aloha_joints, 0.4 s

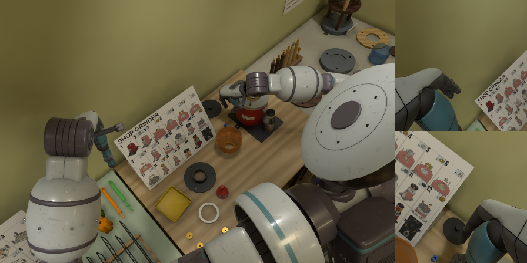R joints 82 42 -65 120 40 -78 50, 670 -47 156, 0 0 -100, 94 35 0, 11, tips 22 35 152, 24 77 154, 9 55 92. L joints 32 83 33 124 86 -95 30, 517 480 510, 0 0 -100, -100 0 0, 119, tips 21 14 152, 30 -130 154, 6 -130 154. Torso joints 449. Base. Camera -4 361 1208, 51 -18 -85, -45 -89 -9
[0.567, 1.442, 0.573, 2.162, 1.497, -1.659, 0.521, 1.00, 0.021, 0.014, 0.152, 0.030, -0.130, 0.154, 0.006, -0.130, 0.154, 1.424, 0.725, -1.138, 2.093, 0.691, -1.362, 0.865, 0.09, 0.022, 0.035, 0.152, 0.024, 0.077, 0.154, 0.009, 0.055, 0.092, 0.449, 0.000, 0.000, 0.000]

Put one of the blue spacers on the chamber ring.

[0.567, 1.441, 0.573, 2.162, 1.497, -1.659, 0.520, 1.00, 0.021, 0.014, 0.152, 0.030, -0.130, 0.154, 0.006, -0.130, 0.154, 1.350, 0.678, -1.162, 2.059, 0.544, -1.403, 0.998, 0.13, 0.021, 0.033, 0.154, 0.022, 0.083, 0.155, 0.008, 0.055, 0.093, 0.449, 0.000, 0.000, 0.000]
